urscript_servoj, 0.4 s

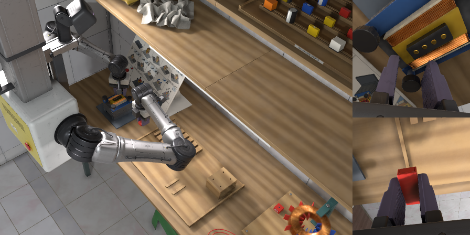R joints 60 30 -76 117 66 -100 84, 414 -81 152, 0 0 -100, -6 -100 0, 20. L joints 75 41 -97 106 74 -77 -70, 477 173 108, 0 0 -100, -66 75 0, 32. Torso joints 387. Base. Camera -344 -1048 1544, 47 47 -74, 73 -68 3
servoj([1.0488, 0.5252, -1.3184, 2.0355, 1.1538, -1.7386, 1.4747]) # right
rq_move(200) # right
servoj([1.3108, 0.7082, -1.6992, 1.8535, 1.2894, -1.3466, -1.2273]) # left
rq_move(168) # left
set_torso([0.387])
set_base([0.000, 0.000, 0.0000])

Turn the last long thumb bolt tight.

servoj([1.0465, 0.5276, -1.3190, 2.0411, 1.1537, -1.7389, 1.4778]) # right
rq_move(252) # right
servoj([1.3116, 0.7326, -1.6878, 1.7938, 1.3152, -1.3364, -1.3176]) # left
set_base([0.000, 0.000, -0.0001])
